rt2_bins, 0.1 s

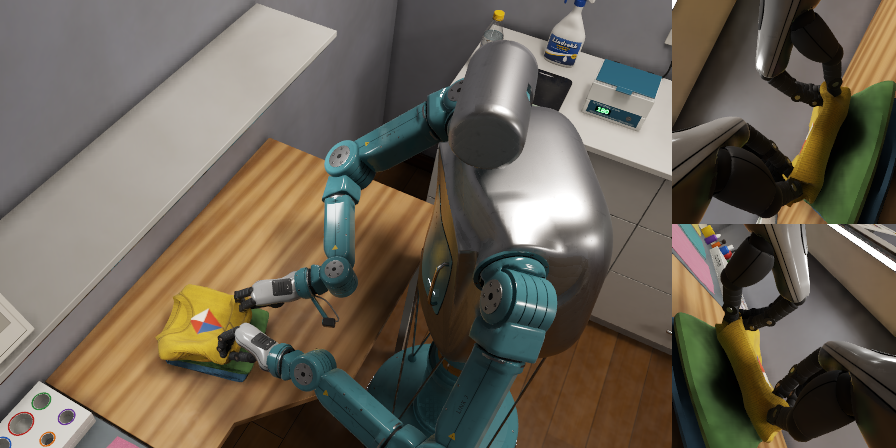R 528 26 80, 56 -22 -80, 82 28 50, 0, tips 15 41 123, 23 57 126, 3 56 125. L 556 143 78, 60 -7 -80, -59 63 -50, 0, tips 18 -42 123, 21 -58 126, 5 -54 124. Base. Camera 397 796 1272, -4 -64 -76, -100 2 4

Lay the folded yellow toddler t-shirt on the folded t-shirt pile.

0 125 129 126 128 128 128 255 128 128 128 128 128 128 128 128 128 125 129 126 127 127 128 255 128 128 128 128 128 128 128 128 128 128 128 128
